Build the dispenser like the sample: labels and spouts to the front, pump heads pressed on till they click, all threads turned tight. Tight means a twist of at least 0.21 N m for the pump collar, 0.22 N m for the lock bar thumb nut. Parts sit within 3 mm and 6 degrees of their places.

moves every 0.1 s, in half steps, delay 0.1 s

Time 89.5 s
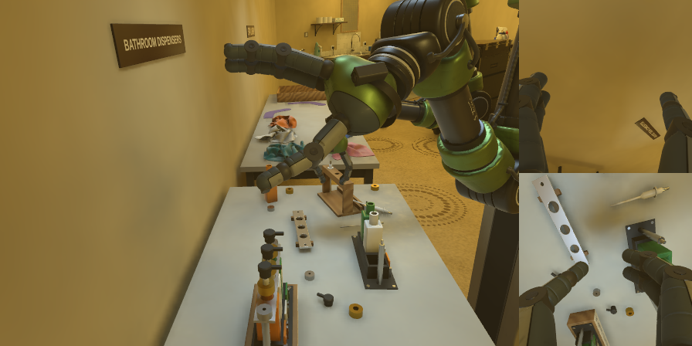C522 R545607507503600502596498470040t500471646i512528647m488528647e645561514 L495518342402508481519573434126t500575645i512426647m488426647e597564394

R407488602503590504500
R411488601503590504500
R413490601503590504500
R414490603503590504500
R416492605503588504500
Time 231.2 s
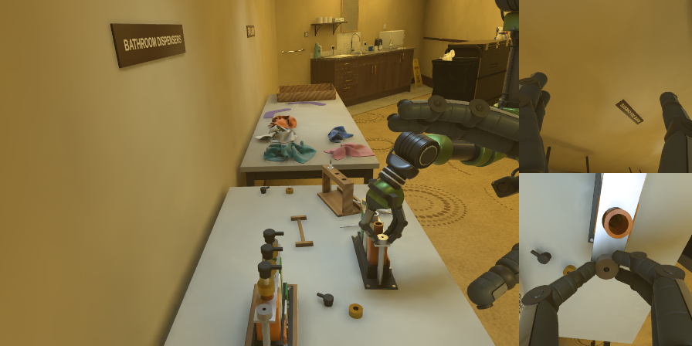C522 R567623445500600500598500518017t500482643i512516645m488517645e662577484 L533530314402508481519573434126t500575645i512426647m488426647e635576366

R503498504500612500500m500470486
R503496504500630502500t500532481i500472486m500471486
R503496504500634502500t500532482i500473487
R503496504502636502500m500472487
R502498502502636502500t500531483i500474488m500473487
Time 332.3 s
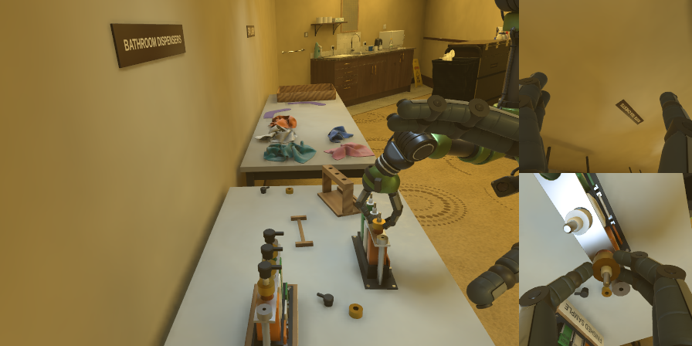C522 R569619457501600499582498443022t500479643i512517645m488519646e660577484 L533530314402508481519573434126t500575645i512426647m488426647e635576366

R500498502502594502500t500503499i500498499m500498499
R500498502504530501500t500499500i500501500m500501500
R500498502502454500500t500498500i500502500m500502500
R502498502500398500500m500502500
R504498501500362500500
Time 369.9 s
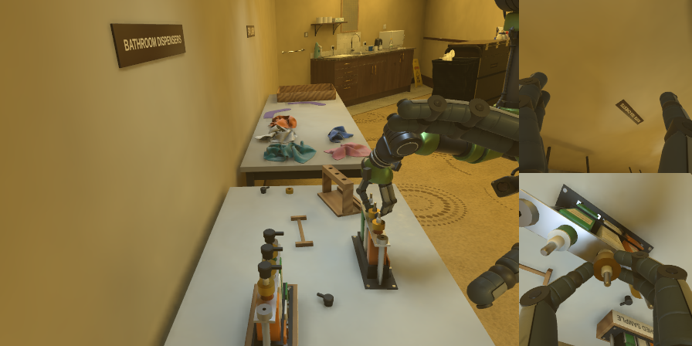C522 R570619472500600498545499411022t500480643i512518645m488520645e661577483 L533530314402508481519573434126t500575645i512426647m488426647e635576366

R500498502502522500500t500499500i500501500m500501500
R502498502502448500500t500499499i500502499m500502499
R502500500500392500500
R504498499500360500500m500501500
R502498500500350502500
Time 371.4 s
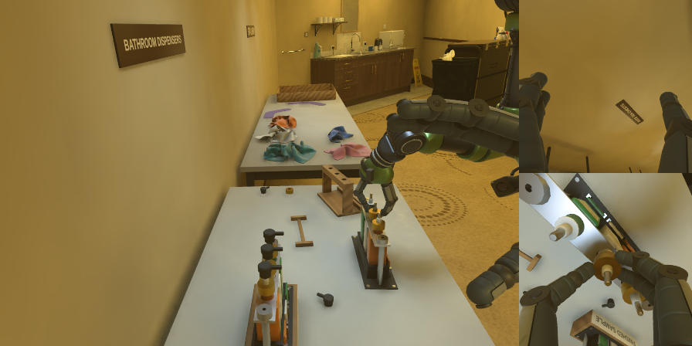C522 R570619472501600499566499425022t500480643i512519645m488520645e664577484 L533530315402508481519573434126t500575645i512426647m488426647e635576366

R500498502502598500500t500504499i500496499m500496499
R500498502502536500500t500499500i500501500m500501500
R502498502502460500500t500499500i500502500m500502500
R502500502502402500500t500499499
R504500501500364500500
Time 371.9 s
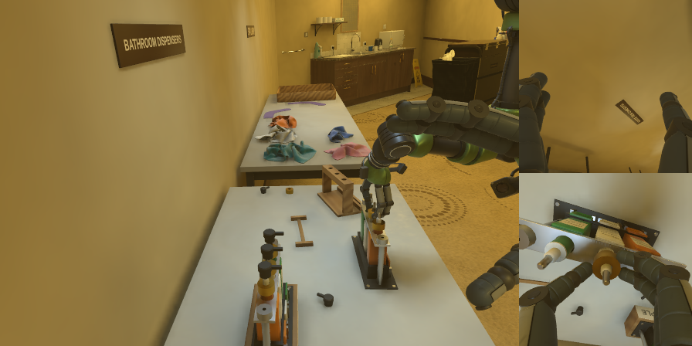C522 R569619472500600499534499406027t500477644i512521646m488522646e656577482 L533530314402508481519573434126t500575645i512426647m488426647e635576366

R502498502500352500500i500500499m500501499
R502498500500348502500
R498496500501362504500t500495502i500502501m500502501
R498498500499404506500t500514497i500488497m500488497
R498498502499460504500t500530486i500475490m500474490
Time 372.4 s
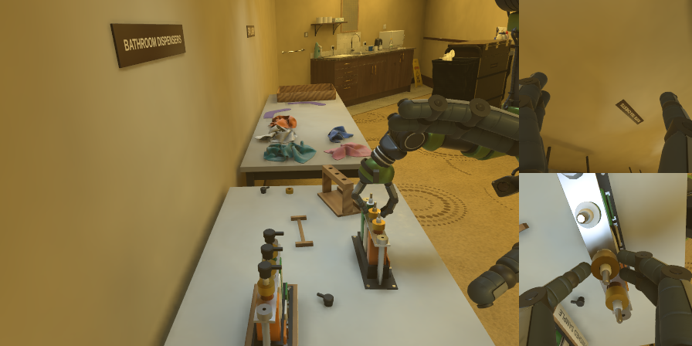C522 R570619472501600500598499478031t500474644i512522646m488523646e669576485 L533530315402508481519573434126t500575645i512426647m488426647e635576366

R502498502500532502500t500539477i500467484m500467485
R502498502500590500500t500533481i500472487m500471487
R502498502500630500500t500531484i500473488
R500498502500648502500t500529485i500475489m500472488
R500498500502656502500t500528487m500473489
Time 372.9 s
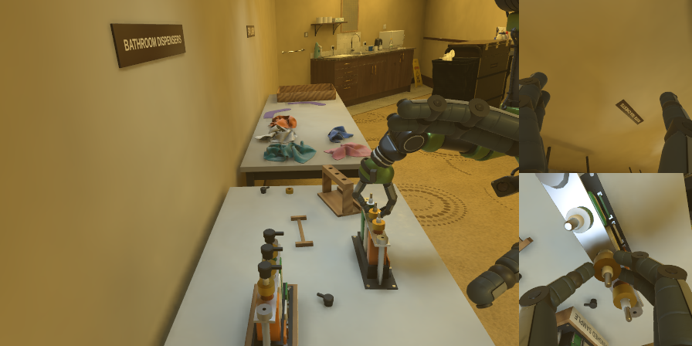C522 R570619472501600499583498445022t500480642i512517645m488520645e668577485 L533530315402508481519573434126t500575645i512426647m488426647e635576366

R500498502502650502500t500521491i500481493m500479493
R500498502502608502500t500508497i500493498m500493498
R500498502502552500500t500500499i500501500m500501500
R502498502502474500500t500499500i500502500m500502500
R502498502502412500500
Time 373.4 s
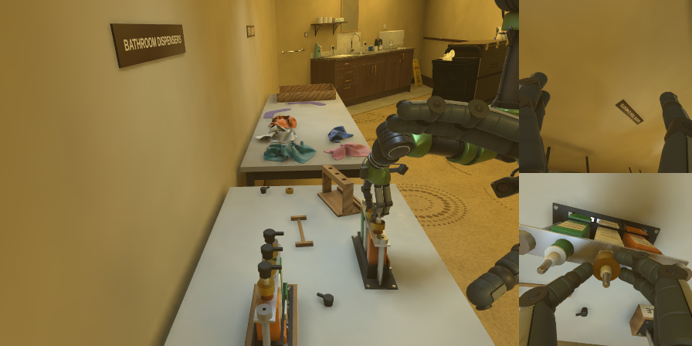C522 R570619472500600499522499402026t500478643i512519646m488522646e655577482 L533530314402508481519573434126t500575645i512426647m488426647e635576366

R502498502502370500500
R502498502500352502500
R502498500500350502500
R500498500501356504500t500501499
R500498500501394504500
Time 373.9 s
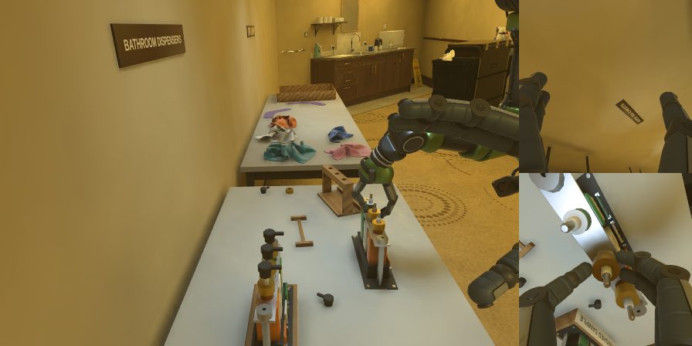C522 R570619472502600500590498457028t500477643i512520645m488523646e667577485 L533530315402508481519573434126t500575645i512426647m488426647e635576366

R498498500499440504500
hold
hold
Ri500499499
Ri500498499m500500499
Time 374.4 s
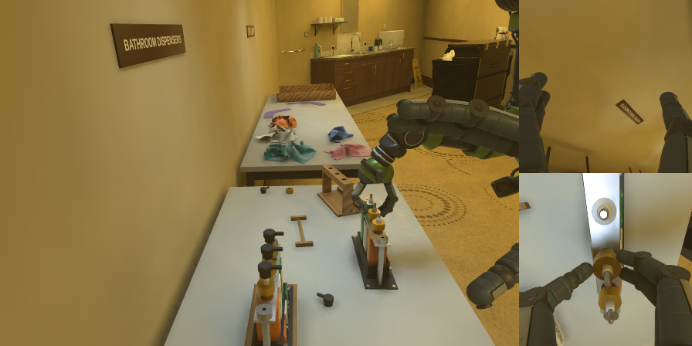C522 R569619472500600499600500492028t500477642i512521645m488523646e671576485 L533530315402508481519573434126t500575645i512426647m488426647e635576366

R504500501t500500502i500498500m500498500
Rt500517495i500485495m500484495
R504500501502522500500t500533484i500473489m500472489
R504500501502564500500t500537477i500470485m500469485
R504500499500608500500t500535480i500473487m500469486
R502500500500636500500t500531484i500476490m500470488
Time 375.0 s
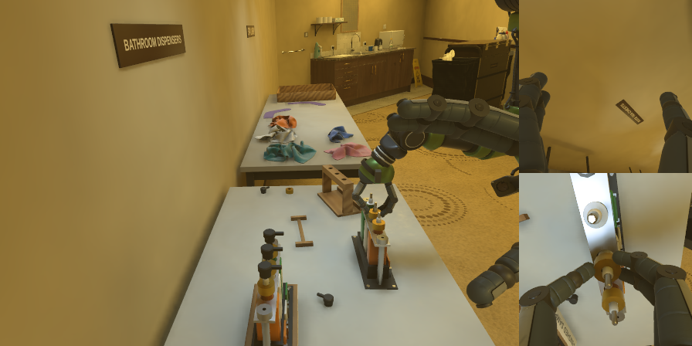C522 R570619472501600500597499474021t500480642i512516644m488521645e671576485 L533530315402508481519573434126t500575645i512426647m488426647e635576366

R500498498500650502500t500529485i500477490m500472488
R500498498502656502500t500528486i500478491m500472489
R500498498502640502500t500518493i500486495m500483494
R498498500502594502500t500503499i500497499m500497499
R500498500502530500500t500499500i500501500m500501500
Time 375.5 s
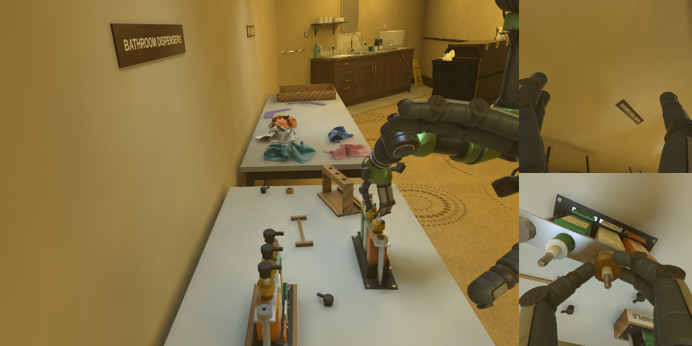C522 R570619472500600499531499405022t500480642i512516645m488521645e658577483 L533530314402508481519573434126t500575645i512426647m488426647e635576366

R500500502502454500500t500499500i500502500m500502500
R500500500502398500500
R500500502500362500500
R502498500500350502500t500501499
R502498500500350502500i500499499
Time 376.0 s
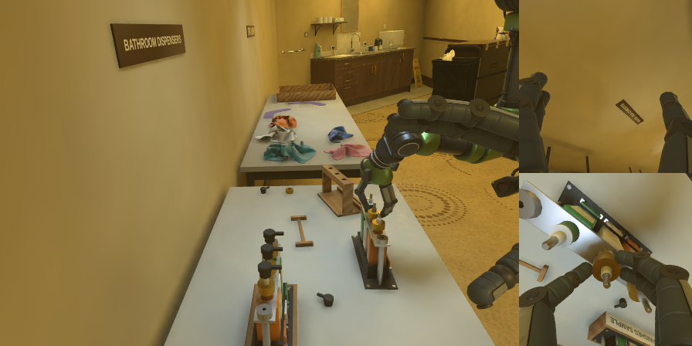C522 R570619472502600499570498428027t500477643i512520645m488523646e661577484 L533530315402508481519573434126t500575645i512426647m488426647e635576366

R500496500501366504500t500497502i500501501m500500501
R498496500501410504500t500514496i500487496m500487496
R498498502499466504500t500531486i500474489m500474490
R500500502498538502500t500538477i500468484m500469485
R502498500498594502500t500533482i500473487m500472488
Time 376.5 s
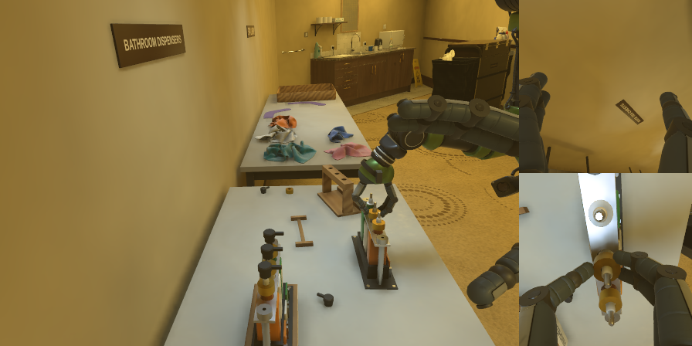C522 R570619472501600500599499484021t500480642i512516645m488521645e671576485 L533530315402508481519573434126t500575645i512426647m488426647e635576366

R502498498500632500500t500531484i500474488
R502498498502650502500t500528487i500476490m500473489
R500498498502658502500t500527488i500478491m500474490
R498498500504648501500t500519493i500484494m500482494
R498498500504606501500t500506498i500496499m500495499
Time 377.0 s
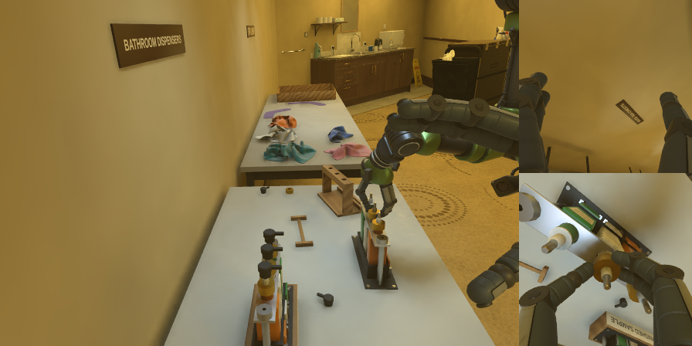C522 R570619472501600498551498414021t500479643i512515645m488520645e662577484 L533530315402508481519573434126t500575645i512426647m488426647e635576366

R500498502504548501500t500500499i500501500m500501500
R500498502502470502500t500499500i500502500m500502500
R500500502500408502500t500499499
R500498502500368500500m500501500
R502498502500352502500t500501499
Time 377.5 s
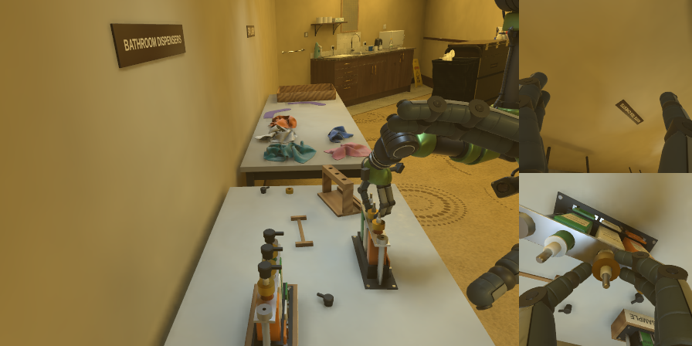C522 R570619472500600499549499413027t500476643i512519646m488522646e658577483 L533530314402508481519573434126t500575645i512426647m488426647e635576366

R502498502500350502500i500499499
R500498500501358504500t500502500
R498498500501400506500
R498498500501444506500t500503500
hold
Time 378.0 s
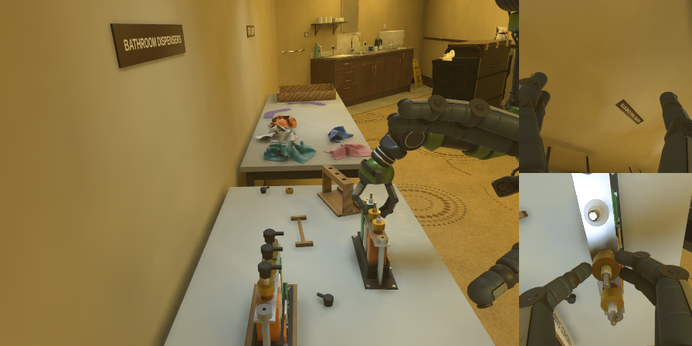C522 R570619472500600500599500488028t500476643i512519645m488523646e671576485 L533530315402508481519573434126t500575645i512426647m488426647e635576366

R502498502
Rt500502499i500498499
Ri500497499
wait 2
Rt500495503i500502501m500498501
Rt500494503i500503501m500497501
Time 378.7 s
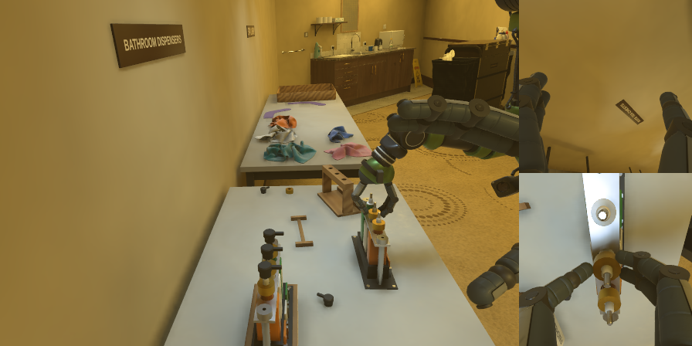C522 R569619472499600500600501493027t500477642i512520645m488523646e672576485 L533530314402508481519573434126t500575645i512426647m488426647e635576366

Rm500496500
Ri500502501m500495500
Rm500495500
Rt500511497i500493498m500492497
Rt500523492i500483494m500484493
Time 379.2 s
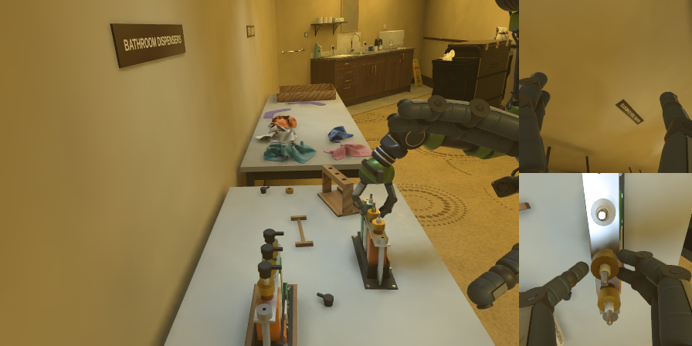C522 R570619472499600500600501493032t500472645i512523646m488519647e672576485 L533530314402508481519573434126t500575645i512426647m488426647e635576366

Rt500530487i500477491m500478490
R500498500500502500500t500521492i500485495m500482493
R502498500500514500500t500518494i500486496
R502498502500526500500t500517494
R502498502500536500500
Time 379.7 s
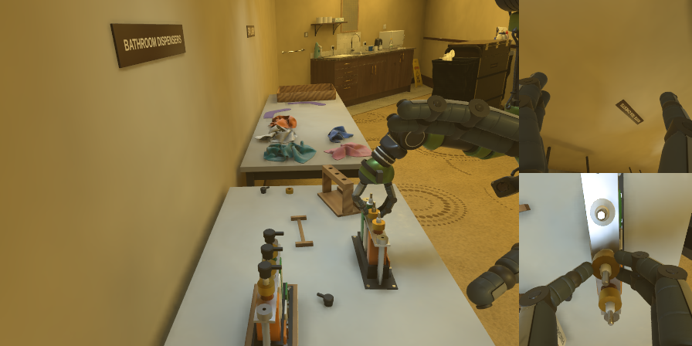C522 R569619472500600500599500489023t500478644i512518645m488518646e671576485 L533530314402508481519573434126t500575645i512426647m488426647e635576366

R502498502500540500500
R502498500500542500500
R502498500500542500500
R502498500500542500500
R502498502500542500500
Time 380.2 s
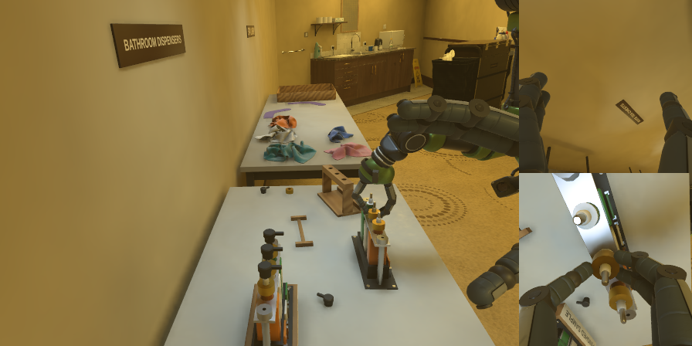C522 R570619472500600500592500462023t500478644i512518646m488518646e669576485 L533530314402508481519573434126t500575645i512426647m488426647e635576366

R502498502500542500500
R502498502500542500500
R500498502500542502500
R500498502500542502500
R502498502500542500500
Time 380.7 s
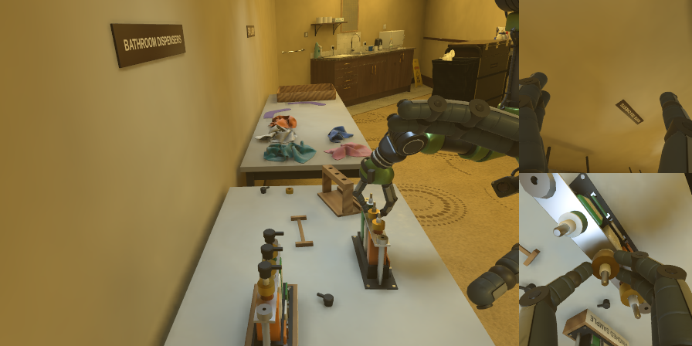C522 R570619472500600500577500436023t500478644i512518646m488518646e666577485 L533530314402508481519573434126t500575645i512426647m488426647e635576366

R502498502500542500500t500521492i500484494m500480492
R502498502500542500500t500524490i500481492m500478490
R502498502502542500500t500526488i500479491m500475489
R502498502502542500500
R502498502500542500500
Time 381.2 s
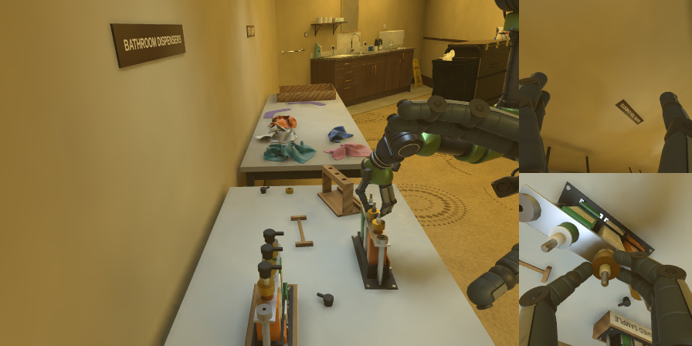C522 R570619472500600500555500417022t500478644i512517645m488518646e661577484 L533530314402508481519573434126t500575645i512426647m488426647e635576366

R502498502500534500500
R502500502500490500500
Ri500483493m500473488
hold
R500498500
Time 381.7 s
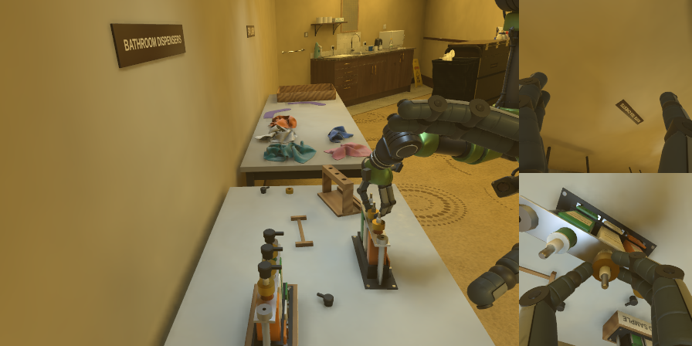C522 R570619472500600500550500414022t500478644i512515645m488519646e660577483 L533530314402508481519573434126t500575645i512426647m488426647e635576366

hold
Rt500515495i500490497m500484495
Rt500501500i500499500m500498500
Rt500499500i500501500m500501500
Rt500498500i500502500m500502500
Rt500497499i500502499m500503499
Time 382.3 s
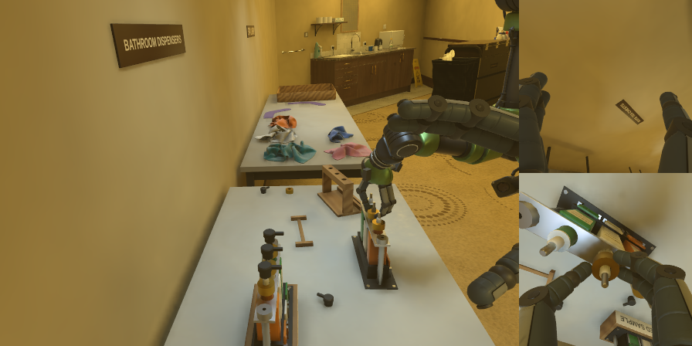C522 R570619472500600500552500414026t500476644i512518646m488521647e660577483 L533530314402508481519573434126t500575645i512426647m488426647e635576366

hold
Rt500499500
Rt500502500i500501500
R502500502500480500500t500503500
R500500500500438500500
R500500500500416500500
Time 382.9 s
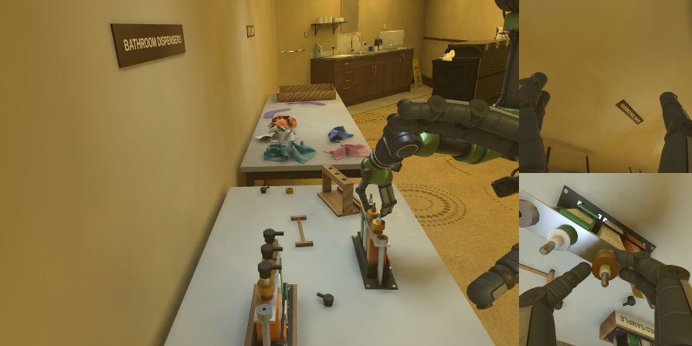C522 R570619472500600500554500416029t500475643i512520645m488523646e660577483 L533530314402508481519573434126t500575645i512426647m488426647e635576366

R498498500500434502500
R500498502500466502500t500501500
Ri500499499
Rt500502500i500498499
hold
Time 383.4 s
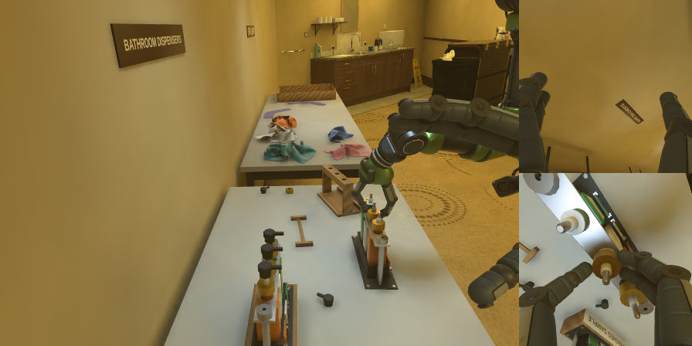C522 R569619472500600501581500441029t500476644i512521645m488523646e665577485 L533530315402508481519573434126t500575645i512426647m488426647e635576366

Rt500497502i500502501m500498500
Rt500496502i500503501m500496500
hold
Rm500496501
Rt500505499i500497500m500498500
Rt500517494i500488497m500489496
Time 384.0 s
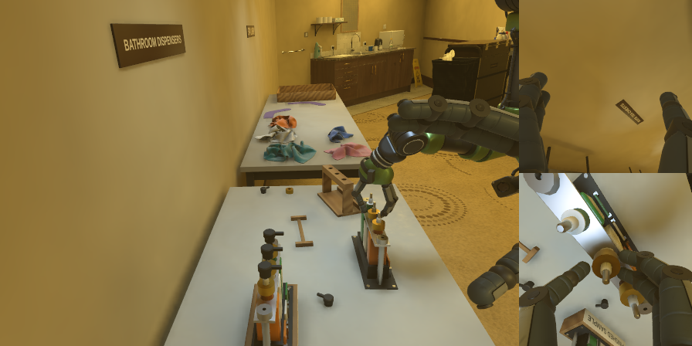C522 R569619472500600500581500441031t500473646i512524646m488520647e666577485 L533530314402508481519573434126t500575645i512426647m488426647e635576366

Rt500527488i500480493m500481491
Rt500521491i500483494m500483493
Rt500518493
R502498500498510500500t500518493i500482494
R502498502498522500500t500519493m500483494
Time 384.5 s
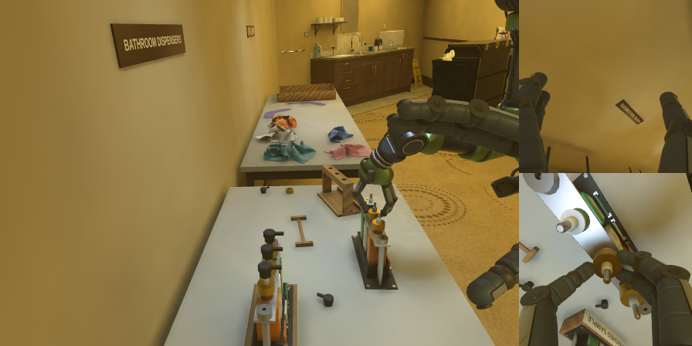C522 R569619472500600500581500441023t500479643i512521646m488518646e666577485 L533530314402508481519573434126t500575645i512426647m488426647e635576366

R502498502500532500500
R502498502500538500500t500520492i500481493m500482493
R502498502500538500500t500521492
R502498502500538500500t500522491m500480492
R502498502500538500500t500525489i500480492m500478491
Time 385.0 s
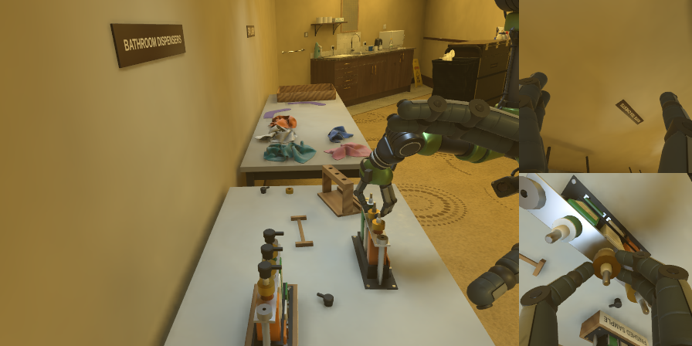C522 R569619472500600500566500425022t500479644i512519645m488519646e663577484 L533530314402508481519573434126t500575645i512426647m488426647e635576366

R502498502500538500500t500526488i500479492m500476490
R500498502500532502500m500475489
R502500500500492500500i500480492
hold
hold
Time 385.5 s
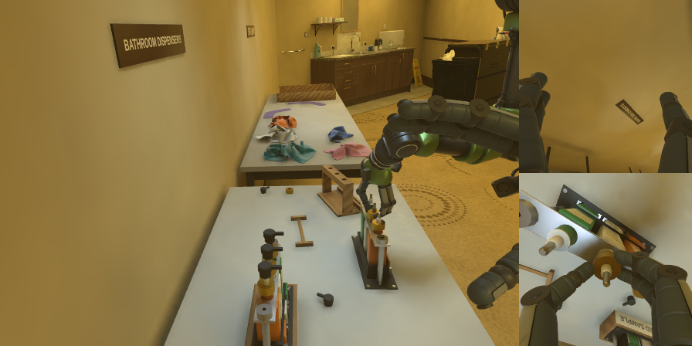C522 R570619472500600500555500416022t500479643i512518645m488519646e660577483 L533530314402508481519573434126t500575645i512426647m488426647e635576366

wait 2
Rt500518493i500487495m500484494
Rt500504499i500497499m500496499
Rt500499500i500501500m500501500
Rt500498500i500502500m500502500
Rt500497500i500503500m500503500
Rt500495500i500506500m500506500
Rt500494501i500507500m500507500
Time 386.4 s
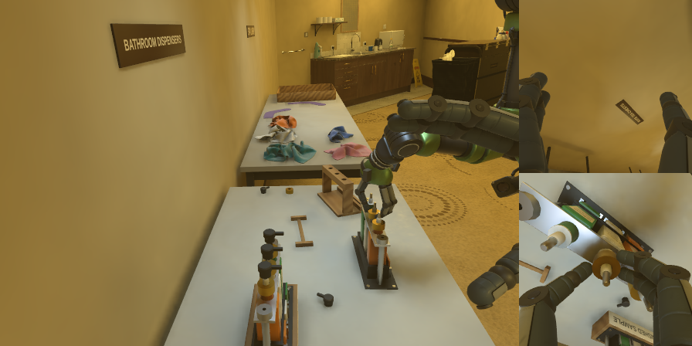C522 R570620472500600500559499419028t500476644i512521646m488522646e661577484 L533530314402508481519573434126t500575645i512426647m488426647e635576366

R502498502t500496501i500505501
R502492502t500498501
R502478502
R502458502t500497500i500504500m500503500
R502436502t500497500m500503500
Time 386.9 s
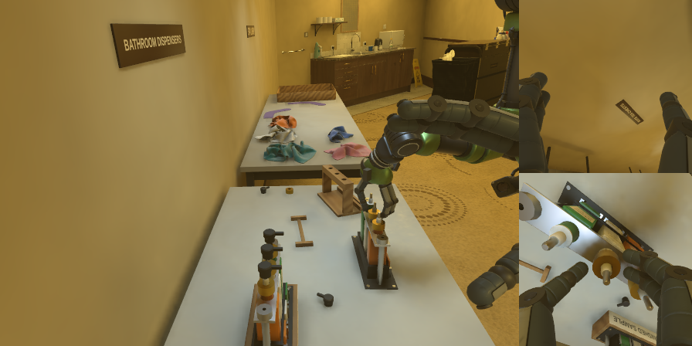C522 R570619472500600500559499419040t500471645i512528647m488528646e661577484 L533530314402508481519573434126t500575645i512426647m488426647e635576366

R502422502
R502426502
R502440502
R502464500
R502482500
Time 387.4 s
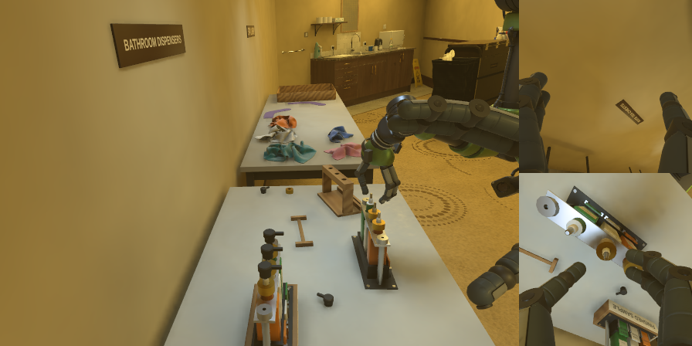C522 R570605472500600500559500419046t500468645i512532647m488531646e658577483 L533530314402508481519573434126t500575645i512426647m488426647e635576366

hold
hold
hold
B501499500
B505493500
B513484500
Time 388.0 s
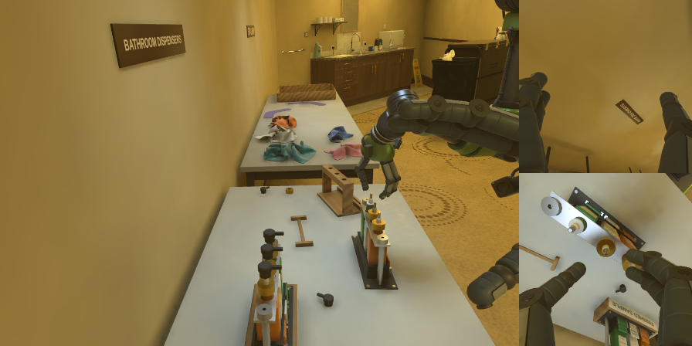C522 R569603472500600500558500419046t500468645i512532647m488531646e657577482 L533530314402508481519573434126t500575645i512426647m488426647e635576366

B522473500
B530464500
B535456500
B539451500
B541449500
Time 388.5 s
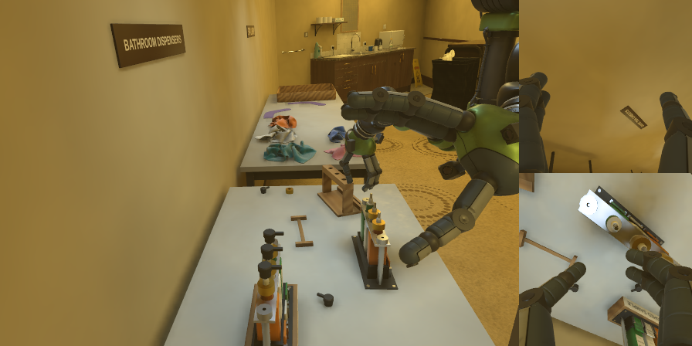C522 R559603487500600500559500419046t500468645i512532647m488531646e647577498 L523530330402508481519573434126t500575645i512426647m488426647e624576382

B541449500
B539452500
B536456500
B531463500
B524470500
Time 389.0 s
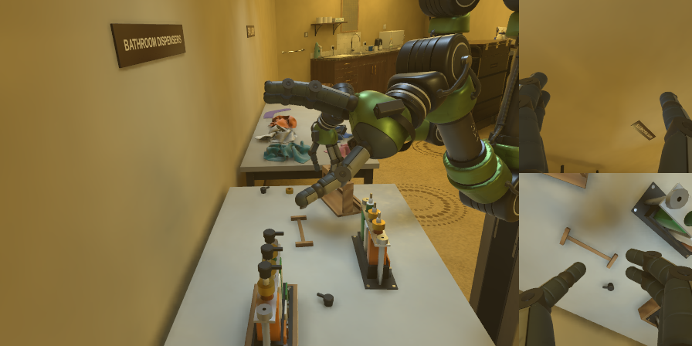C522 R541603516501600499558499419046t500468645i512532647m488531646e628577526 L504530358402508481519572434126t500575645i512426647m488426647e606576409

B516480500
B507490500
hold
hold
hold
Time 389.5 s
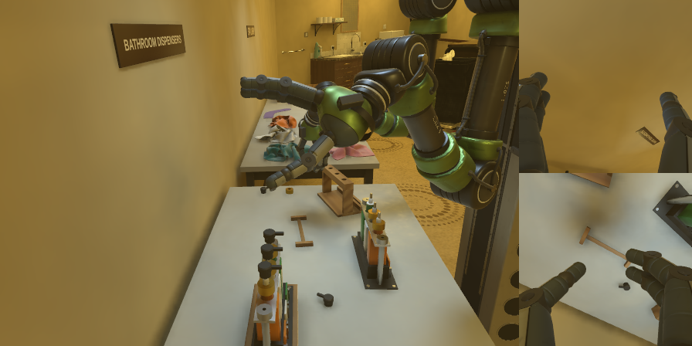C522 R534603526501600499559499419046t500468645i512532647m488531646e622577536 L497530369402508481519572434126t500575645i512426647m488426647e600576419

hold
hold
hold
hold
hold
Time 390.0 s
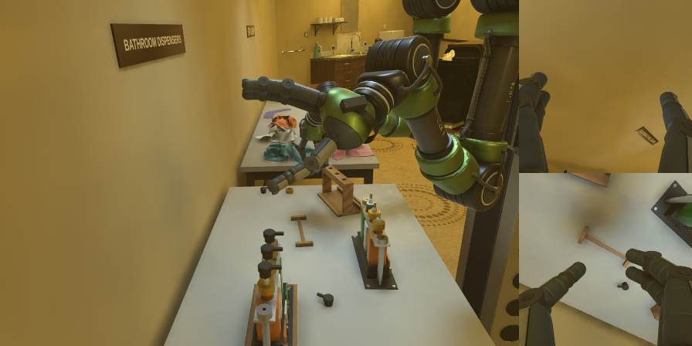C522 R534603525501600500558499419046t500468645i512532647m488531646e622577535 L497530368402508481519572434126t500575645i512426647m488426647e600576419

hold
hold
hold
hold
R495500525
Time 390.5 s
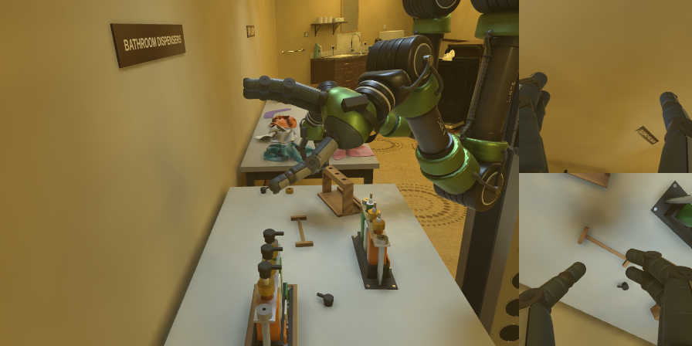C522 R535603525500600500559500419046t500468645i512532647m488531646e622577536 L498530367402508481519573434126t500575645i512426647m488426647e600576419

R491500552500502500500
R482500589500506500500
R474500619500510500500
R467502642500514502500
R465506654500516502500
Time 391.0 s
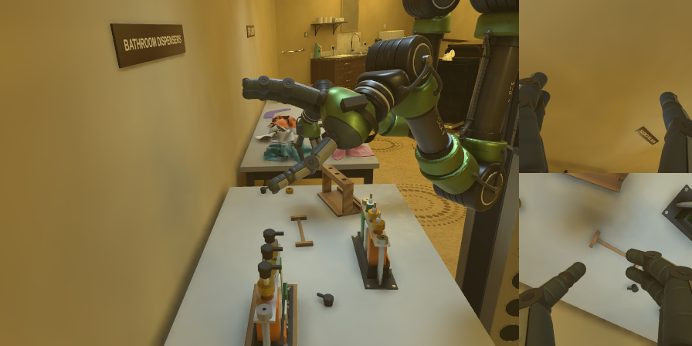C522 R532603537501600499556499417046t500468645i512532647m488531646e621577536 L498530368402508481519573434126t500575645i512426647m488426647e600576419

R464510661502518502500
R464516661502520500500
R466526660502520500500
R465538656502522500500
R468556646502522502500
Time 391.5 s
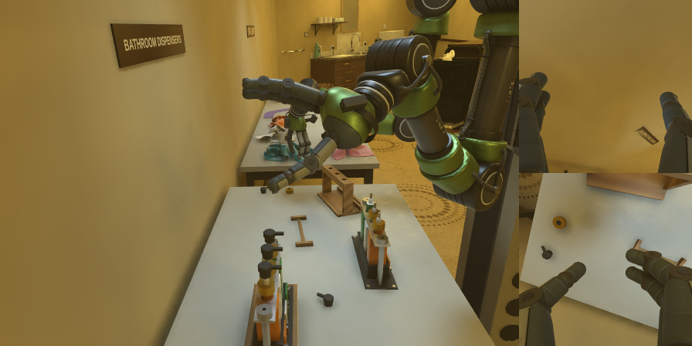C522 R525606568501600499546499411046t500468645i512532647m488531646e613577537 L498530368402508481519573434126t500575645i512426647m488426647e600576419

R472576629502520502500
R478604602502518502500
R484626575502518502500
R490642546502516502500
R495642525502512502500
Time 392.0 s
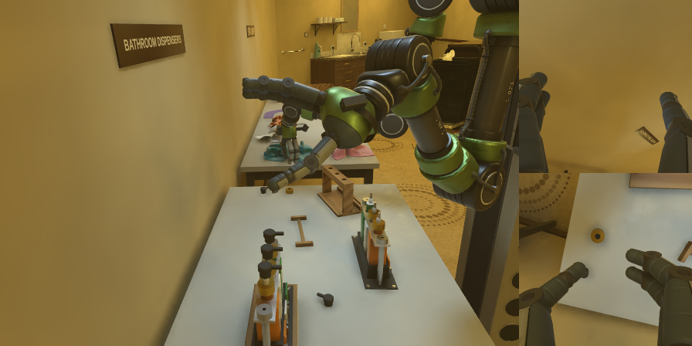C522 R520623594501600499533499405046t500468645i512532647m488531646e604575544 L498530368402508481519572434126t500575645i512426647m488426647e600576419

R499622510502508502500
R500594502
R500554500
R502526500
hold
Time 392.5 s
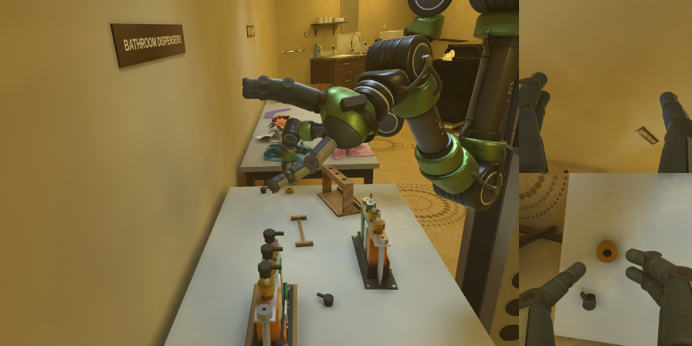C522 R519646597500600500527500404046t500468645i512532647m488531646e601574545 L498530368402508481519573434126t500575645i512426647m488426647e600576419

hold
hold
hold
R502516498t500501500i500499500m500499500
R501534496t500505499i500496499m500496499
